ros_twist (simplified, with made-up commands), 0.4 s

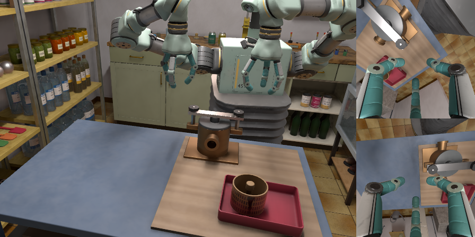R 386 -307 1142, 0 0 -100, 68 73 0, 53, tips 0 -34 146, 30 17 147, -29 18 146. L 406 -40 1141, 0 1 -100, -94 35 0, 54, tips 0 35 147, 30 -17 146, -31 -18 147. Base. Camera 1276 -262 1446, -90 -4 -44, -5 100 3

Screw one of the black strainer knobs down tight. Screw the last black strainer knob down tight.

finished: true
